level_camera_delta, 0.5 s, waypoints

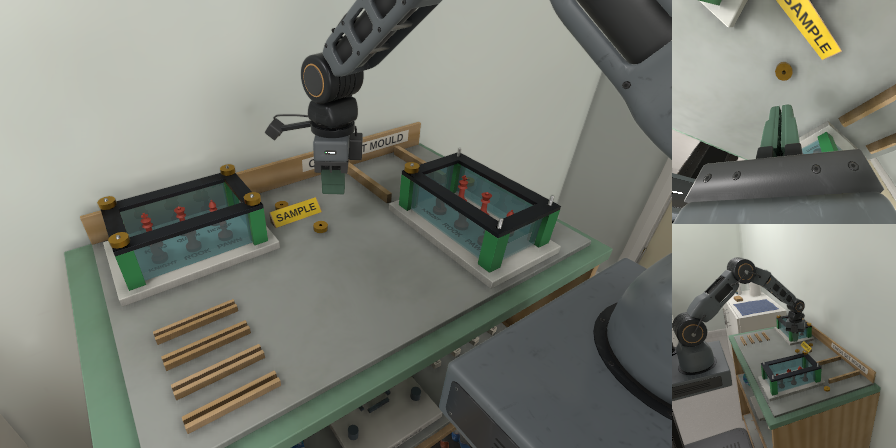R -10 381 644, -1 100 0, 7 0 100, 1. Base. Camera 495, -1 58 81, 100 1 0

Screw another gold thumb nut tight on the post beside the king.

R475530505501477500542 B500500500
